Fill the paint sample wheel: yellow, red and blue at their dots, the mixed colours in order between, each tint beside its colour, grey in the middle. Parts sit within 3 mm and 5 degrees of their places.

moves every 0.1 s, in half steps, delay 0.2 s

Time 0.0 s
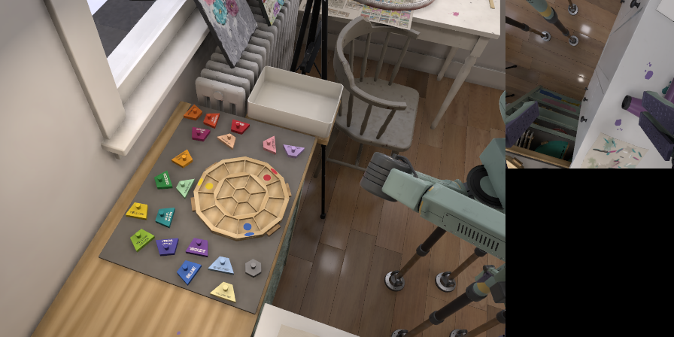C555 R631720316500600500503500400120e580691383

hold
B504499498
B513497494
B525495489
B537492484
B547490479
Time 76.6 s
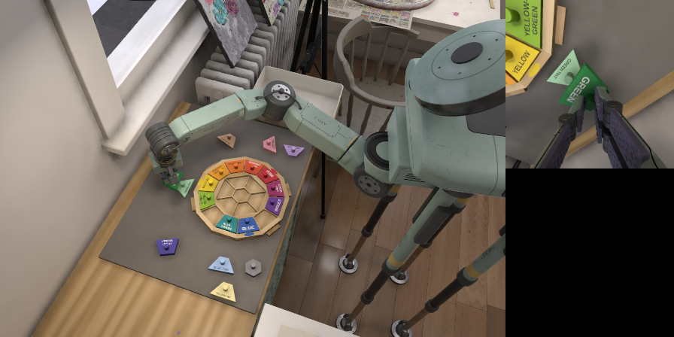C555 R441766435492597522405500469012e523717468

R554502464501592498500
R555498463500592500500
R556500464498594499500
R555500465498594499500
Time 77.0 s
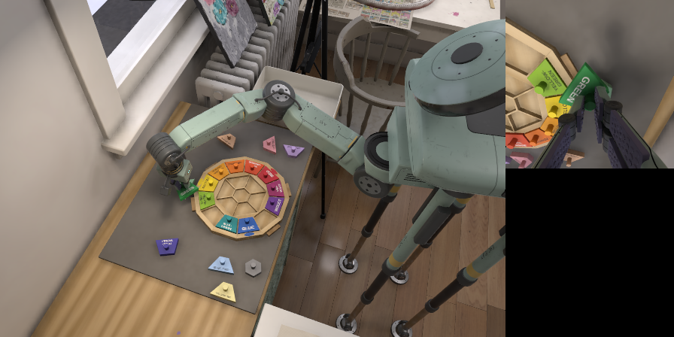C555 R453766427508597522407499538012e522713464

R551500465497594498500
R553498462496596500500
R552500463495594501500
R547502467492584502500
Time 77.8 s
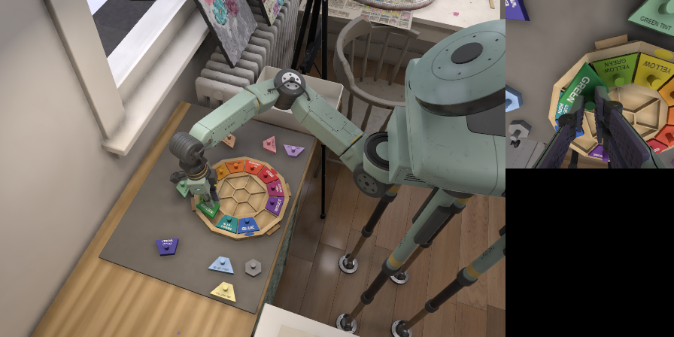C555 R474767412518598494511504599012e530711474

R502520497497508501500
R501510498
R502504501499500502500
hold
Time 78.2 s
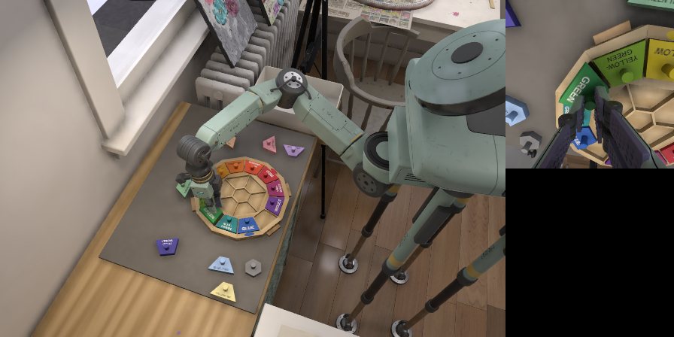C555 R475772410516598490522507597012e532714478

hold
R500506500501504498500
R501514503502506497500
R504512505
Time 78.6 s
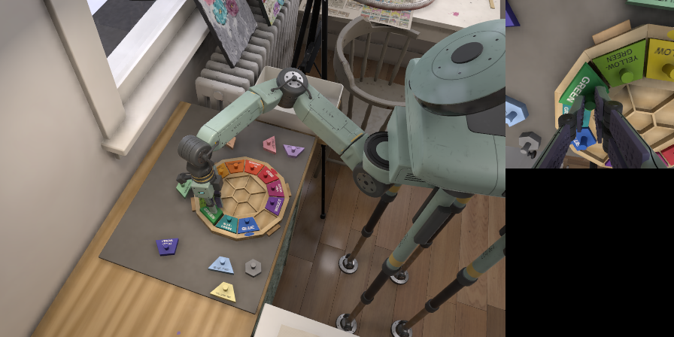C555 R476772411515598489522507597012e532714479

R505506503501502498500
R500508500506500494500
R496514495510500487500
R495512497509500489500
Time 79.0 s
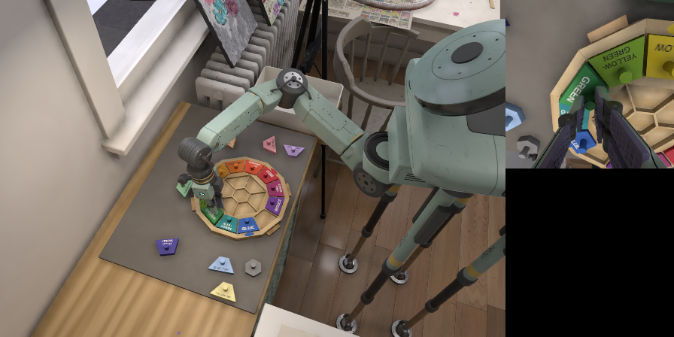C555 R476775411518598491525504597012e531715478

R498504499
hold
hold
hold
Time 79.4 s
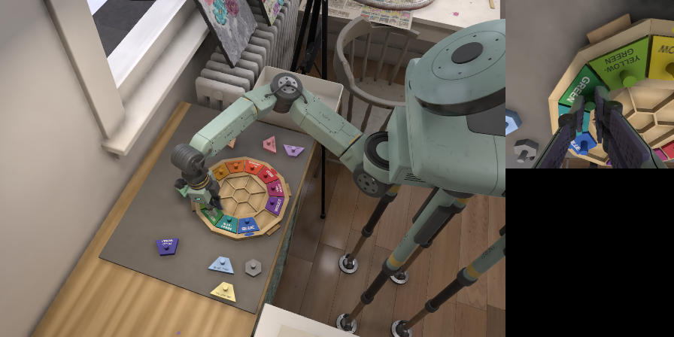C555 R476776411523597495525499597012e528715475

R500500500500500500525
hold
R500498500
R500496500
R500488500
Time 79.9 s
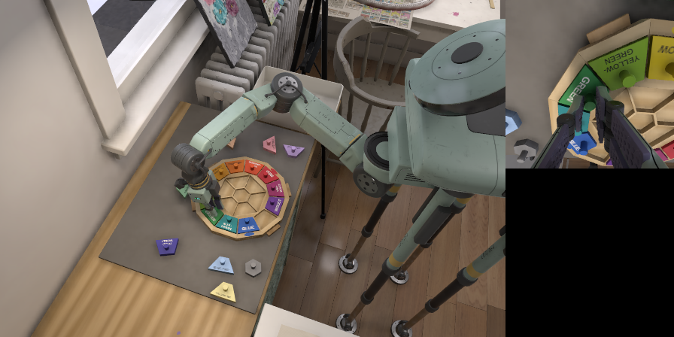C555 R476776411523597495525499597018e528715475

R498480499
R494474494502500501500
R487474487501498503500
R470482473501498505500
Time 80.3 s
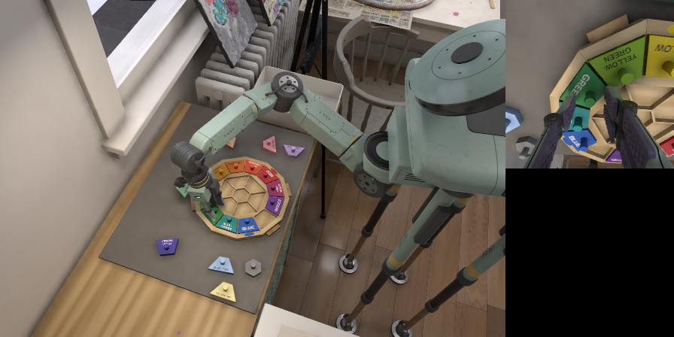C555 R475774411523597495525499597038e529714474

R449492456501496510500
R432500442504494514500
R423502434503494515500
R417500428503494518500
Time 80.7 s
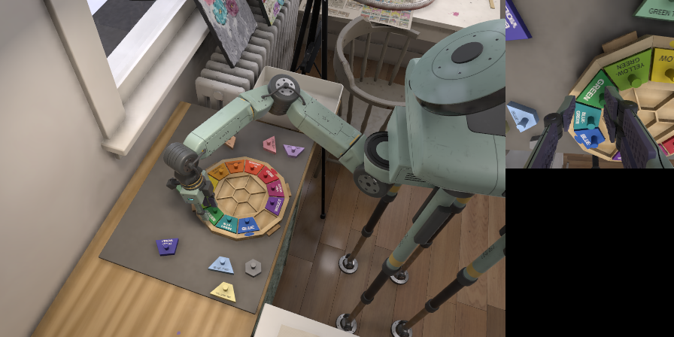C555 R467770403518598496523500597038e522712464

R417502428503494518500
R423510434502496517500
R438520447501496514500
R455524462501496510500
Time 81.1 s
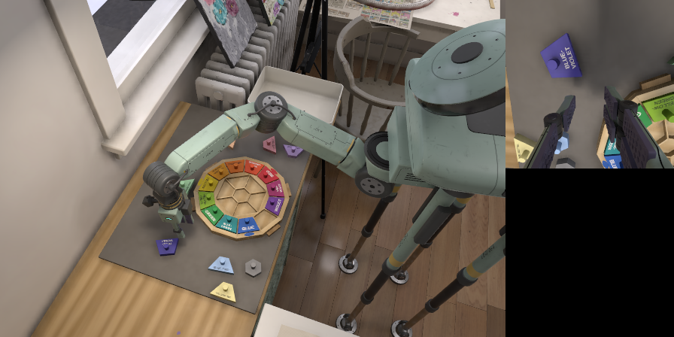C555 R449770388507600499519500598038e513714446

R472522477500498507500
R487512490
R495504497
hold
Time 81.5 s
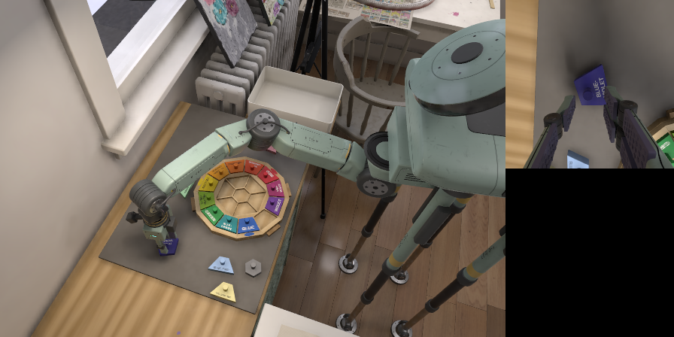C555 R441774381501600500517500599038e510716439

R500500500
R500502500500500500462
R500518500
R500534500
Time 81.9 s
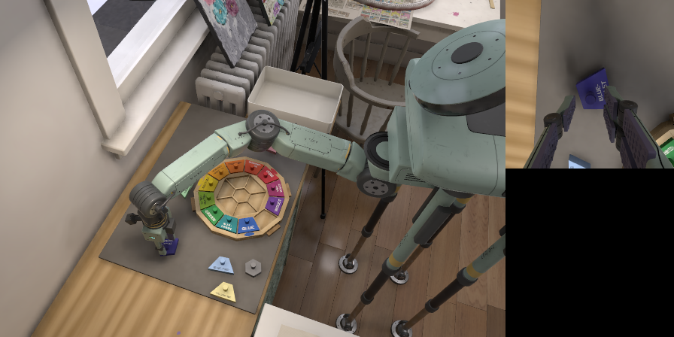C555 R440775381501600500517500599038e510717439

R502528501
R502514501
R500502500501500503500
hold
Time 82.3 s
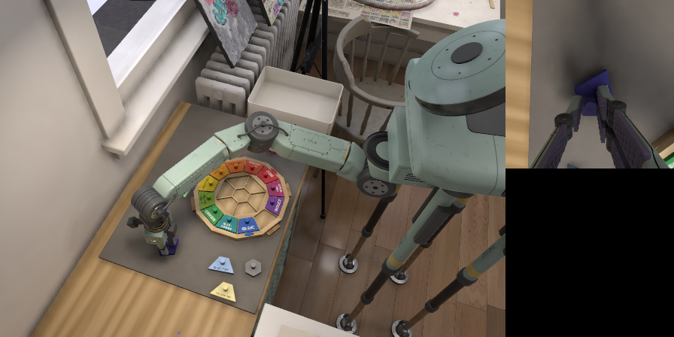C555 R441780381501600500517500599014e510719439

R499502502500500500500
R499500502
R499488502
R500472500500498500500
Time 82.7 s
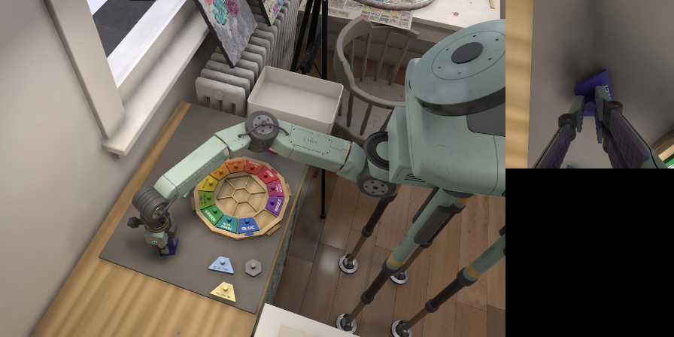C555 R441780381500600500517500599012e510719440

R506454501500492500500
R514446504500480500500
R529452510500458500500
R544464516500436500500
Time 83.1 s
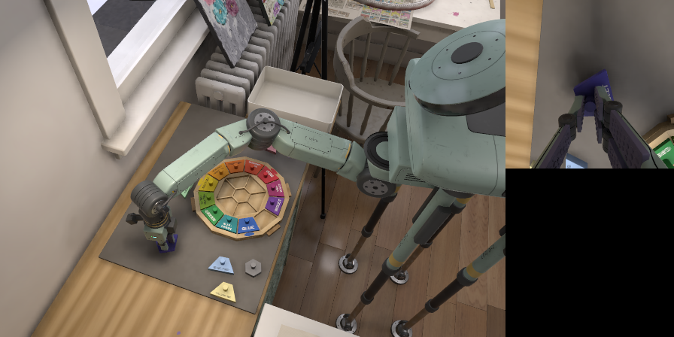C555 R441773382500600500512500599012e510716440

R557480522501416498500
R563490523501406498500
R566498525499402497500
R566500525499402497500
